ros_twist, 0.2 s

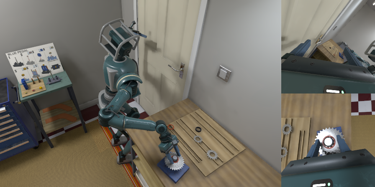R 191 -696 113, 28 -52 -81, -88 -48 1, 55. L 286 310 409, 60 -80 -7, -71 -57 42, 110. Base. Camera -132 -1156 1063, 20 73 -66, 96 -27 -1

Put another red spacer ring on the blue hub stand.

right_twist: {linear: {x: 0.012, y: 0.001, z: 0.073}, angular: {x: 0.00, y: 0.00, z: 0.00}}
right_gripper: {position: 0.071}
left_twist: {linear: {x: 0.000, y: 0.000, z: 0.000}, angular: {x: 0.00, y: 0.00, z: 0.00}}
left_gripper: {position: 0.110}
cmd_vel: {linear: {x: 0.000, y: 0.000}, angular: {z: 0.00}}
